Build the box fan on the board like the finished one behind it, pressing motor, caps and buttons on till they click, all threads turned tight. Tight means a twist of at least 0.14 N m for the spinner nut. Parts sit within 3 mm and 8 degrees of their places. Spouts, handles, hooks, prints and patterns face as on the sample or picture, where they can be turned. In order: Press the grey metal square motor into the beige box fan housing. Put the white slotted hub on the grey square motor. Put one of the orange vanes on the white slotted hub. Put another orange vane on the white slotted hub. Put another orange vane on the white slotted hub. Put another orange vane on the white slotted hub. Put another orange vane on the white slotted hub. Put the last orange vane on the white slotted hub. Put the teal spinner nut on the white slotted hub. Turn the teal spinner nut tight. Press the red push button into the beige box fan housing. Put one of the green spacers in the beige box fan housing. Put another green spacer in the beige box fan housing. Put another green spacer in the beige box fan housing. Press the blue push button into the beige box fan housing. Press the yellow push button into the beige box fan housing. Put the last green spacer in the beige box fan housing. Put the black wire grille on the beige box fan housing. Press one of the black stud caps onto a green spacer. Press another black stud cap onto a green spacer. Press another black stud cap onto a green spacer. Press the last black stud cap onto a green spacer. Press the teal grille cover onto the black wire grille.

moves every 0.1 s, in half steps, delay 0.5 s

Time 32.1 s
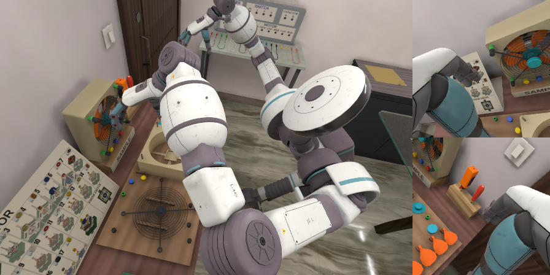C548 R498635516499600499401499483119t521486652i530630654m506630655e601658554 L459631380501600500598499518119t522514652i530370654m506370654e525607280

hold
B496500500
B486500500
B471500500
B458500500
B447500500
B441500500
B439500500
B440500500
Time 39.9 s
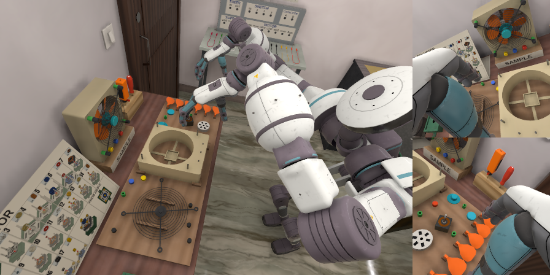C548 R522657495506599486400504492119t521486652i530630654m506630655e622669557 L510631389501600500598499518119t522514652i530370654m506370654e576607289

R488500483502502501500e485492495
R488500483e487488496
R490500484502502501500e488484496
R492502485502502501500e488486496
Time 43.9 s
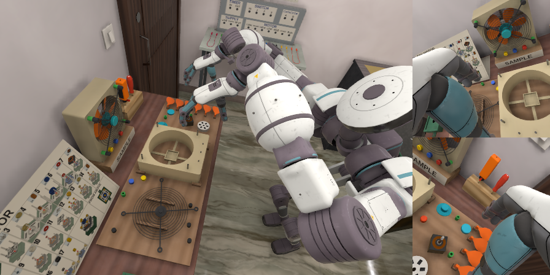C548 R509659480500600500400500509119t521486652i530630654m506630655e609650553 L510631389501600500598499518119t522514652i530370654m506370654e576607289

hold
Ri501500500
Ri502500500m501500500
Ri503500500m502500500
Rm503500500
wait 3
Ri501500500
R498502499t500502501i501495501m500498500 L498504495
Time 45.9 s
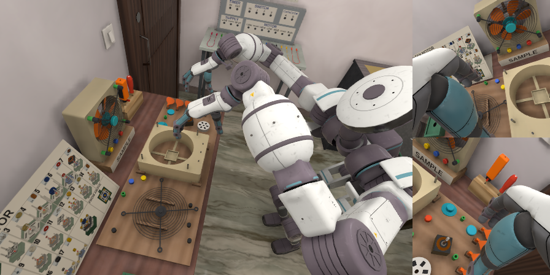C548 R506666478500600500400500503097t521498655i534614655m509617654e609651553 L506638376501600500599499512119t522514652i530370654m506370654e579614278

R481564479497484501500t500506500i500496500m500495499 L468548412502514501500e534546450
R484558483498486499500t500501500i500499500m501500500 L468550412500514500500e536544455
R488546487500490500500t500502500i500501500m501500500e495506497 L468546412499512502500e531538460
R495536493499492502500t500508500i500497500m500497500 L468546417499512502500e531536464
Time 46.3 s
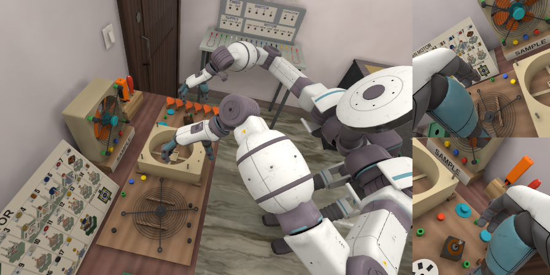C548 R501680472500600500401500489080t522504653i533604655m509605654e607654553 L499648357501600500600499502119t522514652i530370654m506370654e586624264

R499526497t501523498i499489499m499489498 L471540423502510501500
R502522501t500501500i500501500m500501500 L477536435500508500500
Rm500504501 L482524455
R499504502 L489516472500502500500
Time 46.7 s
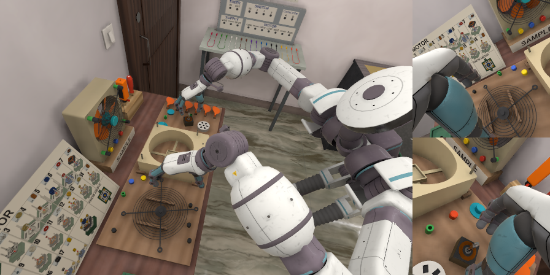C548 R497694468500600500403500477067t522512653i533600655m509601654e605657552 L492658338501600500600499491119t522514652i530370654m506370654e593634253

L496508487
R500500500
Rt500499500
hold
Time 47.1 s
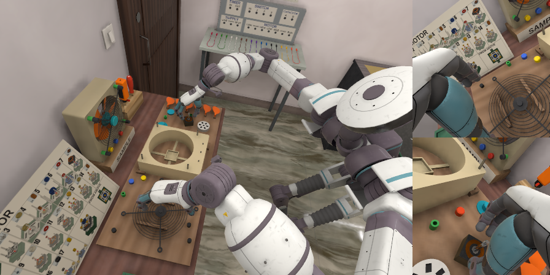C548 R496700467499600500404499473048t522526653i533594654m509595653e605658552 L485667321500600500599500484119t522514652i530370654m506370654e599641247

R500502500
R502510501501502498500
R504518502501504498500
R502524501
R500524500500502500500
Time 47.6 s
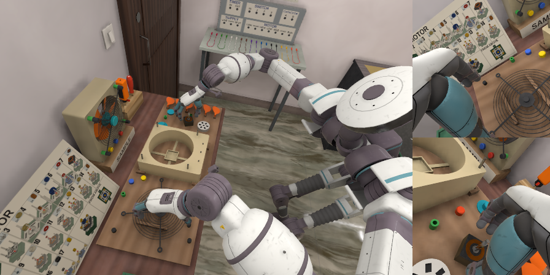C548 R496700467499600500404499474065t521515653i533601655m509601655e605658552 L484670317500600500599500483119t522514652i530370654m506370654e600643246

R500522500
R500518500
hold
hold
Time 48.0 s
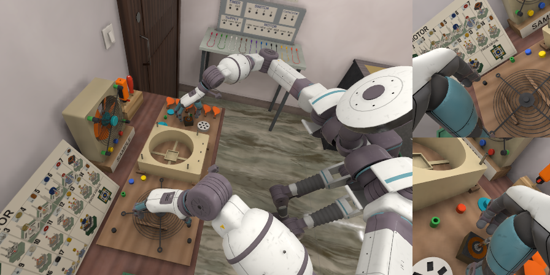C548 R497703467500600500403500475065t521515653i534601655m509601655e605658552 L484670317500600500599500483119t522514652i530370654m506370654e600643246

Rt500501500i500499500m500499500
Rt500504500i500496500m500496500
Rt500505500i500495500m500495500
Rt500505500i500495500m500495500
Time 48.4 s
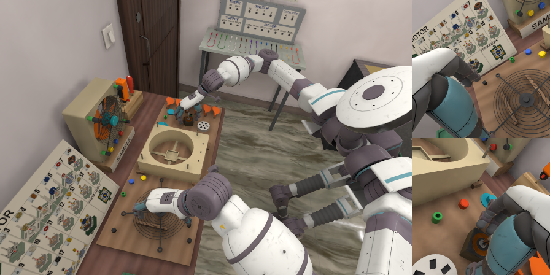C548 R497707467500600500403500476065t521515653i533601655m509601655e606659552 L484670318500600500599500483119t522514652i530370654m506370654e600643246

Rt500504500i500495500m500495500
Rt500504500i500495500m500495500
Rt500504500i500495500m500495500
Rt500504500i500495500m500495500
Rt500504500i500495500m500499500
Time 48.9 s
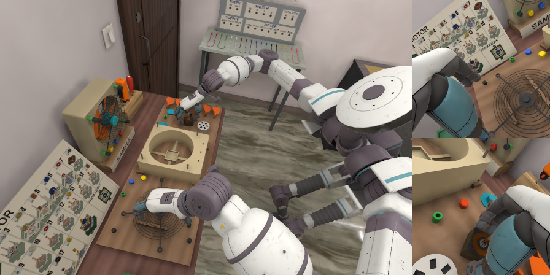C548 R497707467500600500403500476058t522519653i533597655m509597655e606659552 L484669318500600500599500483119t522514652i530370654m506370654e600643246

Rt500499500i500501500
Rt500513498i499494499m500493498
Rt502532492i498485497m499484495
Rt505548483i498476493m499476491
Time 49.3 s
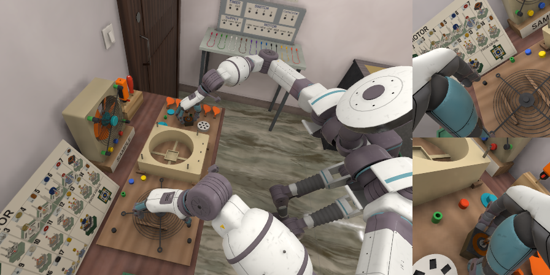C548 R497707467500600500403500476047t522523653i533591655m509591655e606659552 L484669317500600500599500483119t522514652i530370654m506370654e600643246

Rt505548482i498476493m499476491
Rt505549481i498474492m499475490
hold
hold
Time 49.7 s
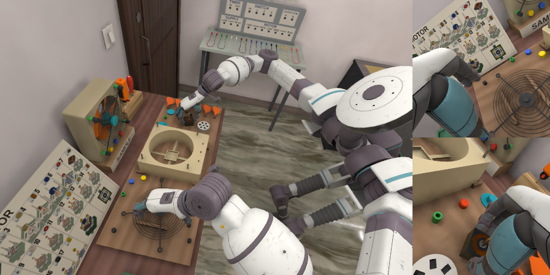C548 R497707467500600500403500476043t522525653i533589655m509590655e606659552 L484669318500600500599500483119t522514652i530370654m506370654e600643246

R500480500500502500500
R499456497
R494430481500506500500e475484488
R488414461500512500500
R481418439502516501500
R476436423502516501500
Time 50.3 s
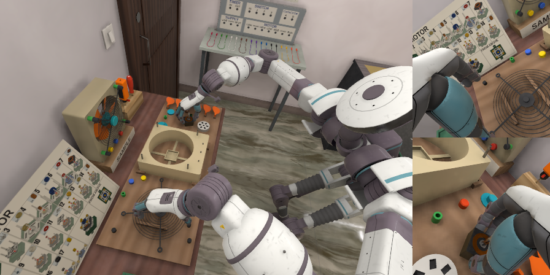C548 R496707467500600500403500476041t521527653i534588654m509589654e606659552 L484670317500600500599500483119t522514652i530370654m506370654e600643246

R473452411500518500500e411490445
R471462405500518500500e409486437
R471474401502518501500
R469484400502518501500
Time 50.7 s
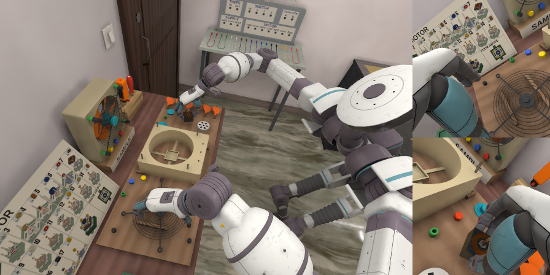C548 R495695464500600500402500481041t521527653i534588654m509589654e601657550 L484669318500600500599500483119t522514652i530370654m506370654e600642246

R470498398500518500500
R471510401500518500500e424500420
R471526405500518500500t506549480e431504419
R474540413501516503500e442512424
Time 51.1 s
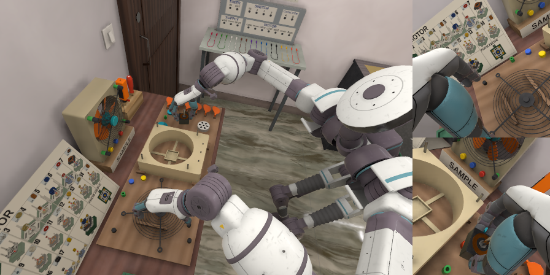C548 R490684446501600500400501494041t521527653i534588654m509589654e583655538 L484670318500600500599500483119t522514652i530370654m506370654e600642246

R482554433501514503500e457520438
R489560459500510500500e475524461
R494552481500508500500e490522484
R499536493
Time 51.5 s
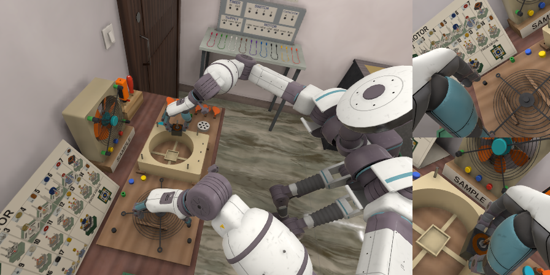C548 R483684424501600500400501507041t521527653i534588654m509589654e564655520 L484670318500600500599500483119t522514652i530370654m506370654e600642246

R501516498
hold
hold
hold
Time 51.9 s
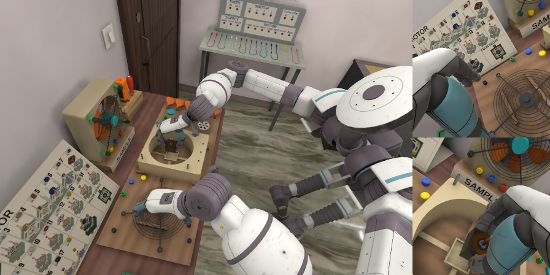C548 R479695409501600500402501518041t522527653i534588654m509589654e555659507 L484670317500600500599500483119t522514652i530370654m506370654e600643246

R502498501
R504502500498500499500
R505504498
R504506500
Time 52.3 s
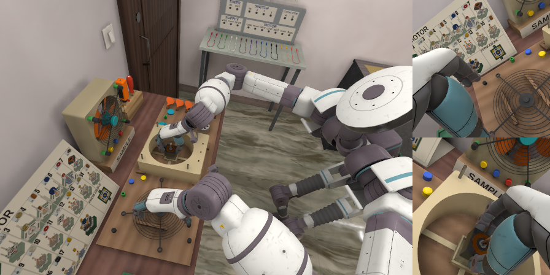C548 R478700408500600500402500520041t522527653i534588654m509589654e554661506 L484670318500600500599500483119t522514652i530370654m506370654e600643246

R503508499
R500510500
R500508500
R500508500
R502508501
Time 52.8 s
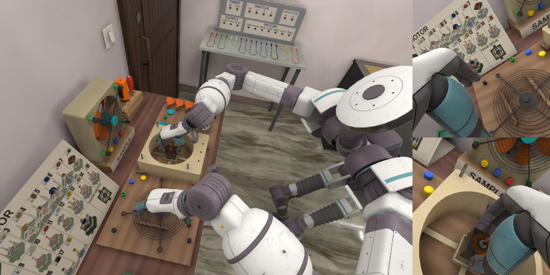C548 R479701408501600499402501520041t522527653i534588654m509589654e555662506 L484670318500600500599500483119t522514652i530370654m506370654e600643246

R502508501
R500508500
hold
R500500500
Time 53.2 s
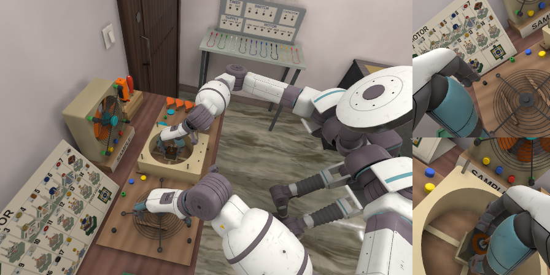C548 R479703408501600499402501520041t522527653i534588654m509589654e555663507 L484670317500600500599500483119t522514652i530370654m506370654e600643246

hold
hold
R500506500
R500512500
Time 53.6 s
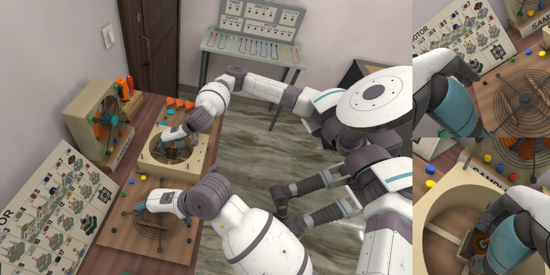C548 R479705408501600499402501520041t522527653i534588654m509589654e555664507 L484670318500600500599500483119t522514652i530370654m506370654e600643246

R500518500
R500526500
R500532500e502506501
R500538500e502508501
R500538500e502512501
